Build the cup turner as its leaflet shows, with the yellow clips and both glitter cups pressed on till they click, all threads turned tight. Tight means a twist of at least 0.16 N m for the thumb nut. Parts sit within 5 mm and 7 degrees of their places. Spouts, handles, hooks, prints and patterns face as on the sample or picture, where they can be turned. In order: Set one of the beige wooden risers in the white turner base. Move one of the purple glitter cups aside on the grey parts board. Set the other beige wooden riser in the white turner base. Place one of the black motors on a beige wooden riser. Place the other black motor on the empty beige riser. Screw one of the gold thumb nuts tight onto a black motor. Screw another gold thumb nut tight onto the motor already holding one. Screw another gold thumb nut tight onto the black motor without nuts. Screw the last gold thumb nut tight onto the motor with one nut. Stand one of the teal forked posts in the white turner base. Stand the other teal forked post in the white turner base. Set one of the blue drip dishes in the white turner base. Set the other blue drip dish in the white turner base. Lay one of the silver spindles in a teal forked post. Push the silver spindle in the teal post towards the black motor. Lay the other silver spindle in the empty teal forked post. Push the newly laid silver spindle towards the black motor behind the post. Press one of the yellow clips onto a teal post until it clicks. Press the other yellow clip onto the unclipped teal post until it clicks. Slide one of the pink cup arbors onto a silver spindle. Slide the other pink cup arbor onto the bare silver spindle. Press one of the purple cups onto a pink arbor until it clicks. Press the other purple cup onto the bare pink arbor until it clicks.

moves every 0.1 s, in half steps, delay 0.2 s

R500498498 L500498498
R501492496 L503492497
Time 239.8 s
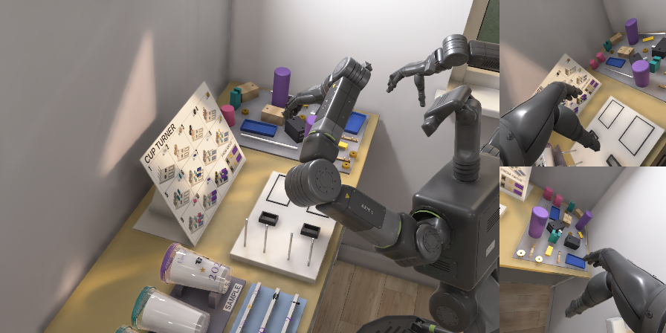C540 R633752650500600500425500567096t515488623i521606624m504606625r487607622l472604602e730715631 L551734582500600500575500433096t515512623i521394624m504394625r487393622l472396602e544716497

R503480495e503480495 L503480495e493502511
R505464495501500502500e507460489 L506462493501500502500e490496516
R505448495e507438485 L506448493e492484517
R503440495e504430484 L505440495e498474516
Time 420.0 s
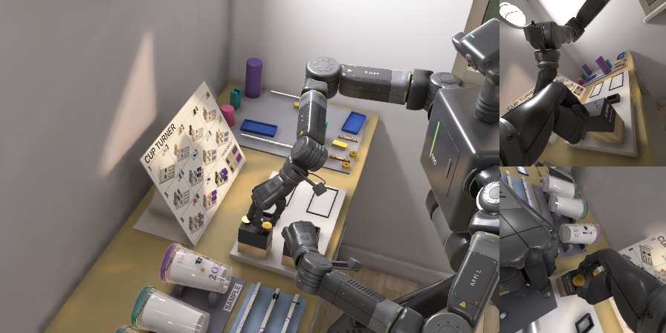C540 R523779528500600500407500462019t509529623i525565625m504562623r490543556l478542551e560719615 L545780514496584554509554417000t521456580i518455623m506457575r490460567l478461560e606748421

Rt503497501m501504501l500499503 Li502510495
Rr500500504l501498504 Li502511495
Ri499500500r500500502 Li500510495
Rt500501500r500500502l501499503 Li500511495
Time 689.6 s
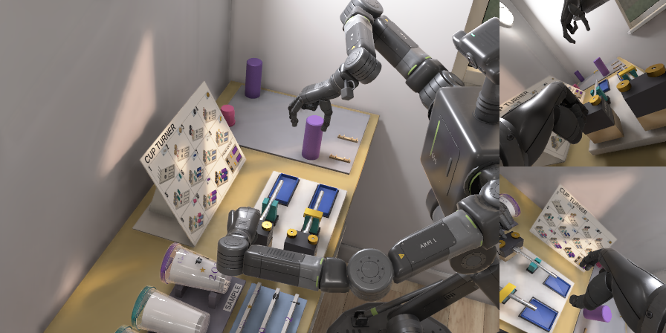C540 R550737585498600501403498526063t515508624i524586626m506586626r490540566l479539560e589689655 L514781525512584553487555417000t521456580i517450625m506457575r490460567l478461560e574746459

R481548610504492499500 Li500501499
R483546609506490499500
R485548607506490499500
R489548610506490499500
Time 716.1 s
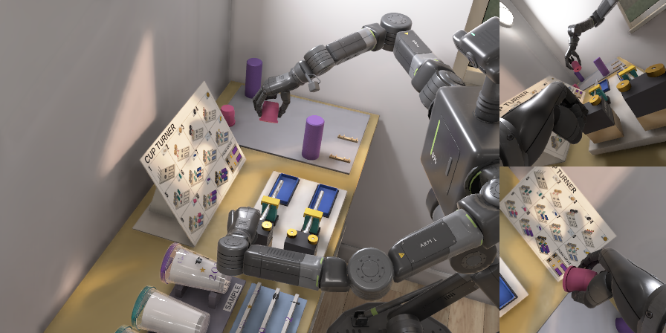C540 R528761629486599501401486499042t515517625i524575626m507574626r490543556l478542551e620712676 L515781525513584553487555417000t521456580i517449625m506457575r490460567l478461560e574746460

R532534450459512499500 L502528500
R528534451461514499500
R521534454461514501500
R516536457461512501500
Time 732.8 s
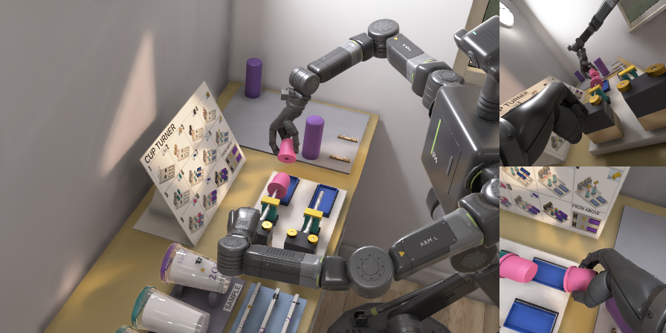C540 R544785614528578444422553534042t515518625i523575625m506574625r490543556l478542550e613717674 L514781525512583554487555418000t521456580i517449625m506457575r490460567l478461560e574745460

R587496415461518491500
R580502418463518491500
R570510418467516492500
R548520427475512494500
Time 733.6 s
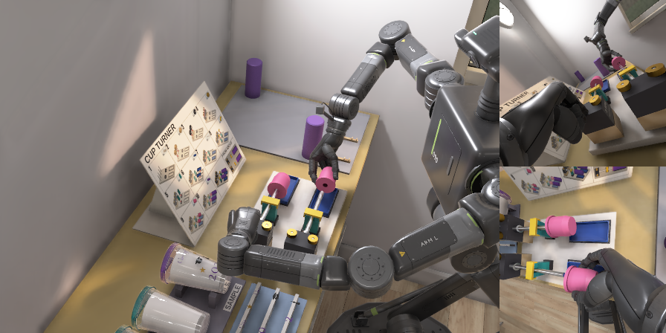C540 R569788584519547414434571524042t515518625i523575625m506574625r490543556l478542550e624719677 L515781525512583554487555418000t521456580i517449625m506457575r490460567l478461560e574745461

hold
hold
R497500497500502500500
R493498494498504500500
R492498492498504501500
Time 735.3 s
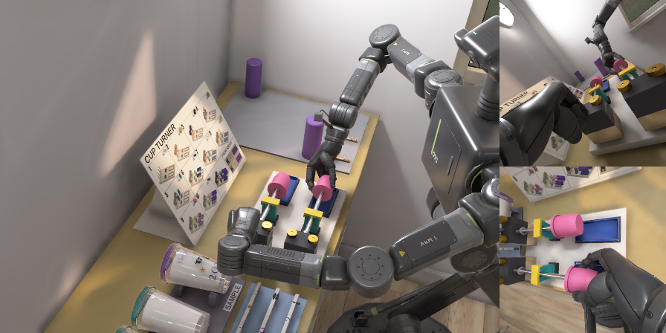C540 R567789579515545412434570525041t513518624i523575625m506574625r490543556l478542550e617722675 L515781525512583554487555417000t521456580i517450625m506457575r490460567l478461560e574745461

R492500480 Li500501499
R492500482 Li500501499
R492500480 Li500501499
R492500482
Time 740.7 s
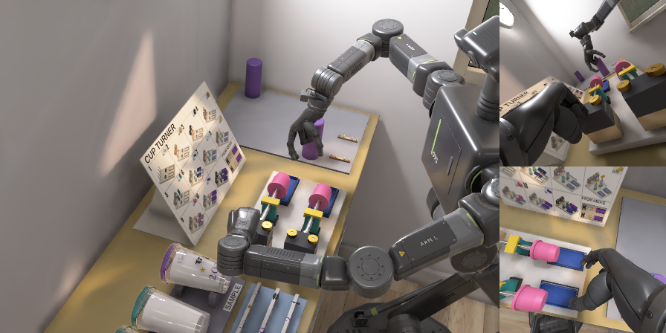C540 R555776603525582448425550544074t515502624i524592626m506591625r490540566l479540559e615717675 L515781525512583554487555418000t521456580i517449625m506457575r490460567l478461560e574745461

R489480547538486503500e485488494
R489480547541486501500e481484494
R487478548541486501500
R489480549541486501500
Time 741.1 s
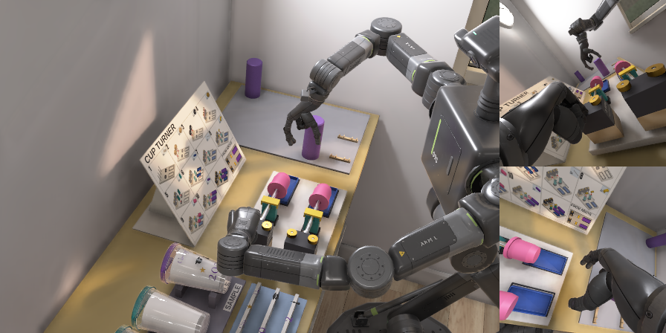C540 R553772614528592473421538548074t515502624i524592626m506591625r490540566l479540559e613715674 L515781525512583554487555418000t521456580i517449625m506457575r490460567l478461560e574745461

R493480548538486503500
R500482545539486501500
R509482543539486501500
R519482541541486501500
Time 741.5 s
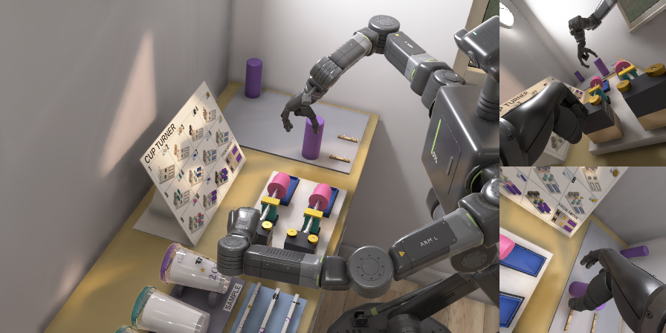C540 R552769625527596500416524548074t515502624i524592626m506591625r490540566l479540559e610713673 L514781525512583554487555418000t521456580i517449625m506457575r490460567l478461560e574745461

R530482540540486503500
R540482538540486503500
R545484537539486501500
R540492532535488500500
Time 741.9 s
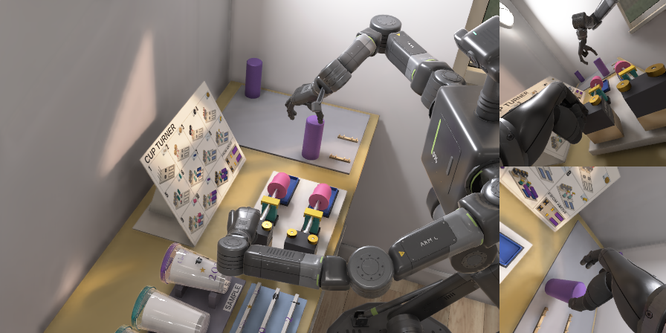C540 R556765634524593528411510545074t515502624i524592626m506591625r490540566l479540559e612713674 L514781525512583554487555418000t521456580i517449625m506457575r490460567l478461560e574745461

R528512523525492500500
R514522511514496501500
R505518503
R498506500
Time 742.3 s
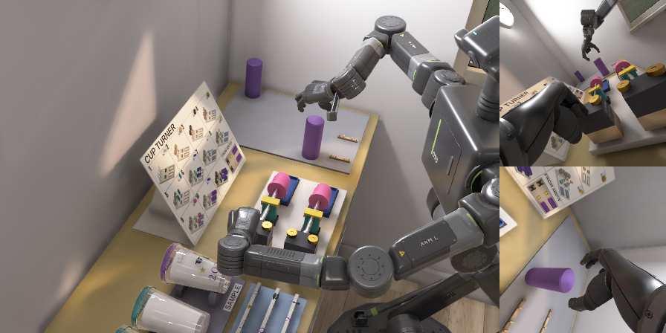C540 R564765641521586547408500539074t515502624i524592626m506591625r490540566l479540559e616714675 L515781525512583554487555418000t521456580i517449625m506457575r490460567l478461560e574745461

R496500499500500498500
hold
hold
hold
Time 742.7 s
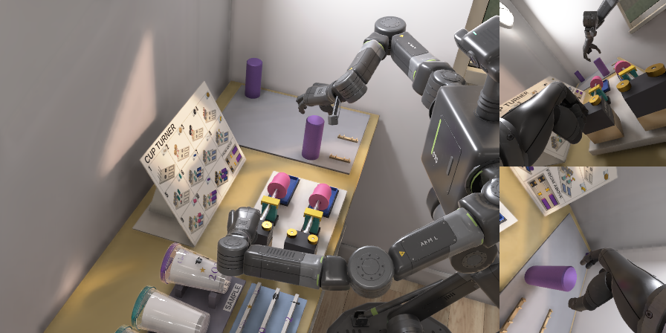C540 R564766641520585549408500539074t515502624i524592626m506591625r490540566l479540559e617715675 L515781525512583554487555418000t521456580i517449625m506457575r490460567l478461560e574745461

hold
R495500497
hold
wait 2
R496516499
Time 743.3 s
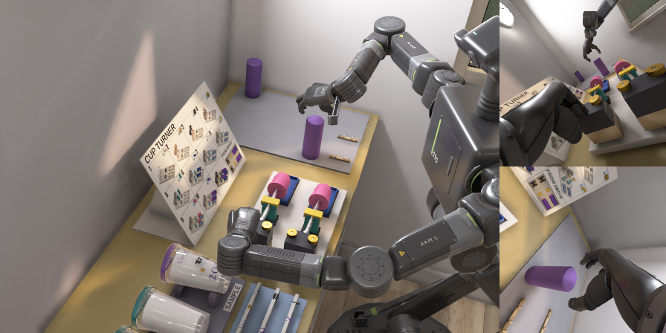C540 R564766641521585549408500539074t515502624i524592626m506591625r490540566l479540559e616715675 L515781525512583554487555418000t521456580i517449625m506457575r490460567l478461560e574745461

R496534499
R496550499500498500500
R496554499
R496552499
R496544499
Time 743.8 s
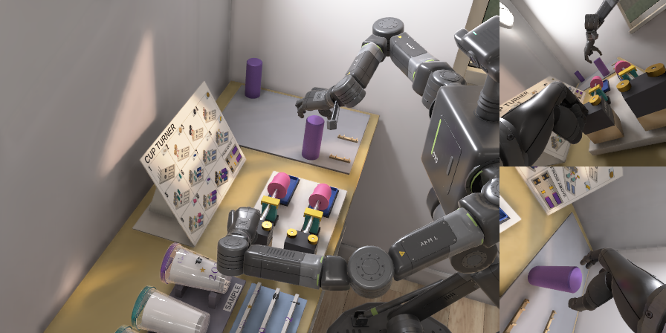C540 R564771641520585549408500539074t515502624i524592626m506591625r490540566l479540559e616716675 L515781525512583554487555418000t521456580i517449625m506457575r490460567l478461560e574745461

R494528499
R496512499
hold
Rt500503500i500499500m500497500
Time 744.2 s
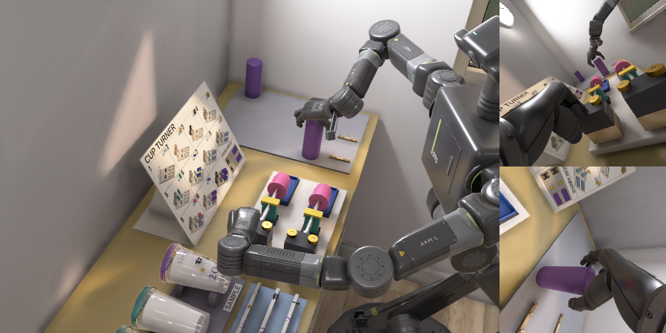C540 R564780641520585549408500538074t515502624i524592626m506591625r490540566l479540559e614718675 L515781525512583554487555418000t521456580i517449625m506457575r490460567l478461560e574745461

Rt500508500i500493500m500491500
Rt500512500i500489500m500488500
Rt500512500i500489500m500488500
Rt500511500i500489500m500488500
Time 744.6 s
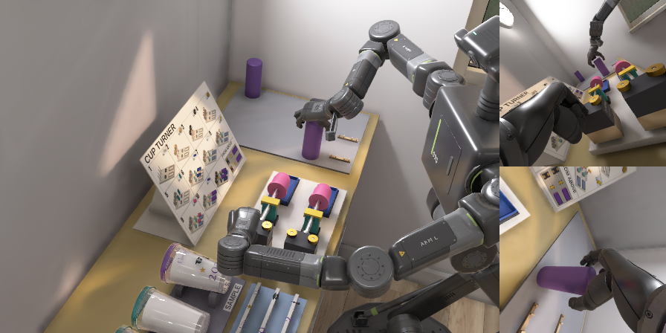C540 R564780641520585549408500538069t515505624i524590626m506588625r490540566l479540559e614718675 L515781525512583554487555418000t521456580i517449625m506457575r490460567l478461560e574745461

Rt500498500i500496500m501500500
Rt501515498i499494499m500494498r500500499l500500499
Rt502532493i498488498m500487496r500500497l500500497
Rt504545487i498481496m499481494
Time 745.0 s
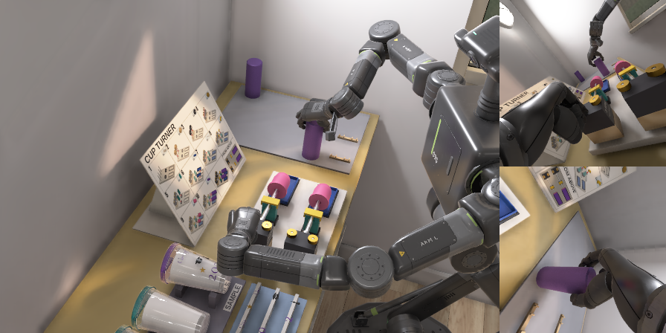C540 R564780641520585549408500538054t515510625i524580626m506579626r490540566l479540559e614718675 L515781525512583554487555418000t521456580i517449625m506457575r490460567l478461560e574745461

Rt503542488r500500497 Li500502499
Rt504543486i498476495m499477493r500500497l501501498
Rl501501498
Rr500500497l500501498
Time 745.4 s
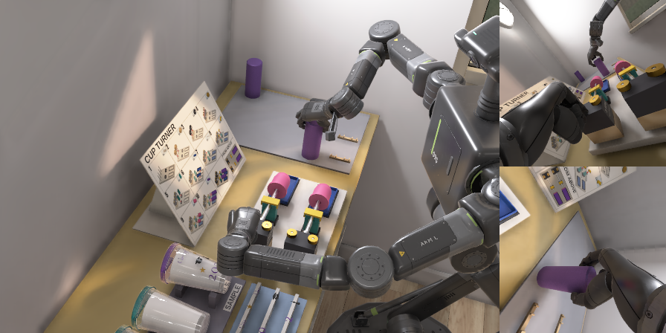C540 R564780641520585549408500538050t515514624i524580626m506579625r490540563l479540557e614718675 L515781525512583554487555418000t521456580i517449625m506457575r490460567l478461560e574745461

hold
R496488499499500498500t503543486r500500497l500500498
R495468497
R493458496490504500500
R488464491478510499500r500501498l500501498
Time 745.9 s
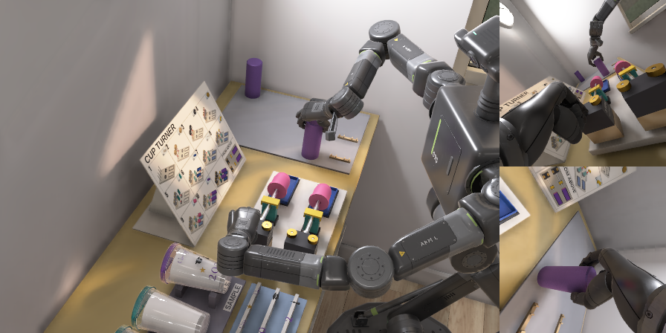C540 R564779641520585549408500538050t516514624i523580626m505579625r490540560l479541554e615718675 L514781525512583554487555418000t521456580i517449625m506457575r490460567l478461560e574745461

R486478491467514499500
R482490488461514499500
R484498488461514499500r499501499
R484500488461514499500
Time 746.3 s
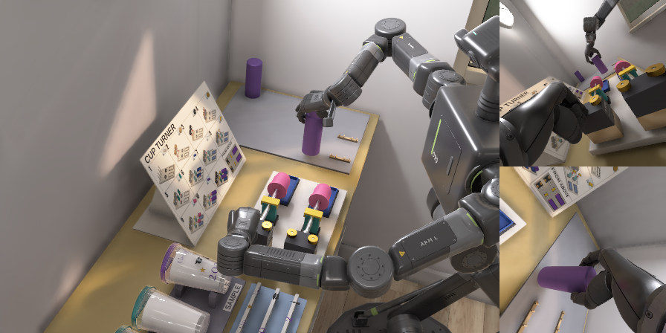C540 R563773640523590537410506543050t516514624i523580626m505579625r490541557l478542552e618716676 L515781525512583554487555418000t521456580i517449625m506457575r490460567l478461560e574745461

R484502488461514499500
R482502488461514499500t502543486r500502499
R484502488461514499500
R484502488461514499500
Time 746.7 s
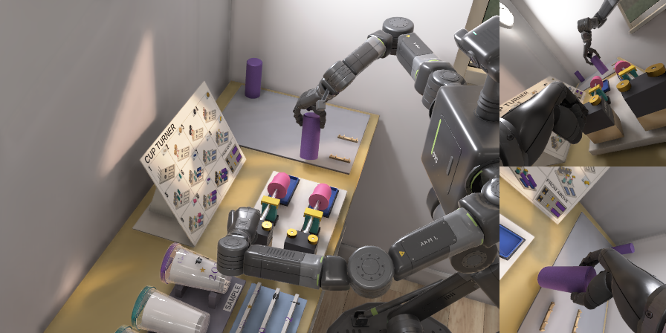C540 R561773637526596510414518548050t516514624i523580626m505579625r490541556l478542551e624715677 L515781525512583554487555418000t521456580i517449625m506457575r490460567l478461560e574745461

R486504489461514499500
R484504488461514499500
R484504488461514499500
R484504488461514499500
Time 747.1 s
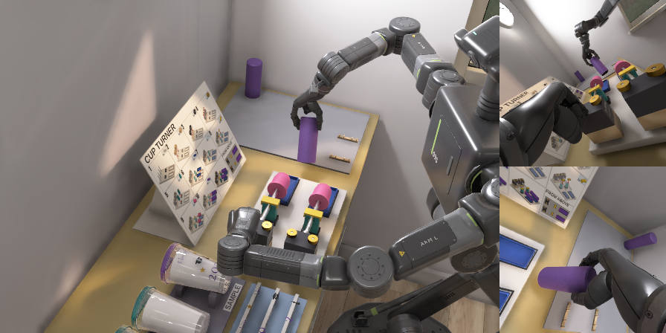C540 R558774634526595483419531549050t515514624i523580626m505579625r490543556l478542551e629715678 L515781525512583554487555418000t521456580i517449625m506457575r490460567l478461560e574745461

R486506489461514499500
R486506489461514499500
R487506487461514499500
R485506486461514499500
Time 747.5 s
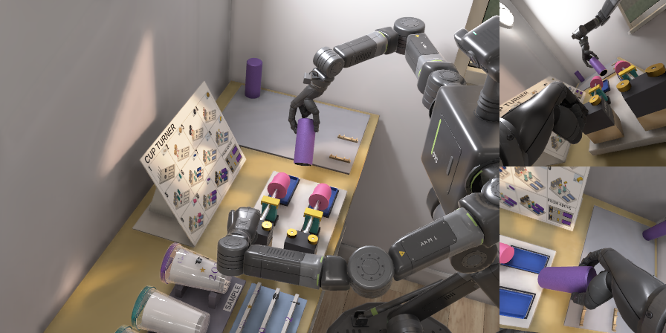C540 R556774631523587457423544547050t515514624i523580626m505579625r490543556l478542551e633715678 L515781525512583554487555418000t521456580i517449625m506457575r490460567l478461560e574745461

R487508487461514499500
R487508487461514499500
R487506487461516499500
R485506486464516498500
